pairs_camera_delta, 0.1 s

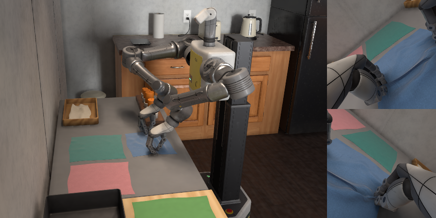R -86 115 1926, -4 92 38, -98 5 -21, 0, tips 17 40 135, 26 54 136, 10 57 137, -11 52 132. L -33 190 1759, -4 93 37, 98 -4 21, 0, tips 18 -47 130, 24 -62 133, 7 -63 134, -11 -63 131. Base. Camera 853, 3 -93 -38

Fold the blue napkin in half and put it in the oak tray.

R: position x=+0 y=+1 z=+0 thumb thumb_x=+6 thumb_y=+45 thumb_z=-24 index index_x=-7 index_y=-24 index_z=-12 middle middle_x=-5 middle_y=-16 middle_z=-9 ring ring_x=+0 ring_y=+0 ring_z=+0 | L: position x=-1 y=+1 z=+0 rotation rx=+0.0 ry=+0.0 rz=-0.1 grip=+6 thumb thumb_x=-1 thumb_y=+6 thumb_z=+3 index index_x=+0 index_y=-1 index_z=+1 middle middle_x=+0 middle_y=+0 middle_z=+1 ring ring_x=+0 ring_y=+4 ring_z=+0 | base forward=+0 left=+0 turn_left=+0.0
